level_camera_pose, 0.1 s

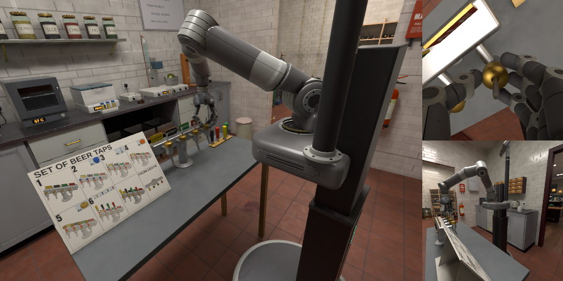R -53 374 1049, 0 100 1, 98 0 18, 34, tips 0 -26 175, 30 19 176, 0 32 179, -30 18 176. Base. Camera 1392, -3 42 91, 100 6 0
R487593512500600501598500518034t500500500i500500500m500500500r500500500 B500500500

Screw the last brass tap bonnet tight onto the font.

R487593512500600501596500473019t500509497i500501500m500488497
